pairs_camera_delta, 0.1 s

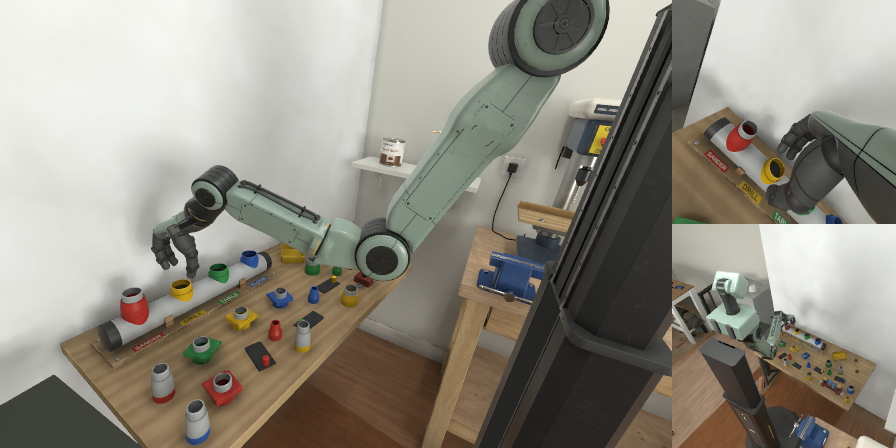R -372 100 756, -10 87 48, -88 -30 37, 53, tips 20 20 148, 31 92 150, 8 92 150, -14 49 79. Base. Camera 610, 10 -92 -38

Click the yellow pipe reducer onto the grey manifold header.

position x=+51 y=-2 z=+22 rotation rx=-0.7 ry=-1.0 rz=-1.0 grip=+1 thumb thumb_x=+0 thumb_y=+0 thumb_z=+0 index index_x=+0 index_y=+0 index_z=+0 middle middle_x=+0 middle_y=+0 middle_z=+0 ring ring_x=+0 ring_y=+0 ring_z=+0
